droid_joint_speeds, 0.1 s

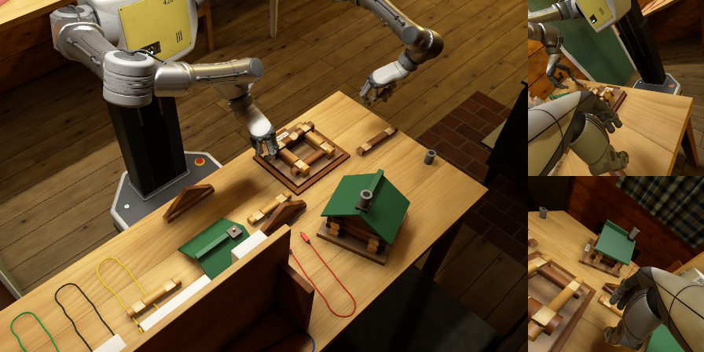R joints 102 32 -97 108 -121 72 -72, 544 37 140, 1 1 -100, 100 1 1, 37, tips 14 24 134, 26 77 136, 7 77 135, -11 43 71. L joints 63 68 -61 68 124 -97 -106, 604 465 120, -1 0 -100, 49 87 0, 40, tips 14 -23 134, 26 -79 135, 7 -79 135, -11 -43 71. Torso joints 727. Base. Camera 1281 -606 1194, -48 42 -77, 66 75 0

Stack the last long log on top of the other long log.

[-0.04, 0.62, -0.13, 0.24, -0.06, -0.26, -0.29, 0.64, 0.000, 0.000, 0.000, 0.000, 0.000, 0.000, 0.000, 0.000, 0.000, 0.000, 0.000, 0.000, 0.04, 0.14, -0.18, 0.15, 0.17, 0.53, 0.58, 0.60, -0.001, 0.009, 0.000, 0.000, 0.000, 0.000, 0.000, 0.000, 0.000, 0.000, 0.000, 0.000, -0.001, 0.000, 0.000, 0.00]
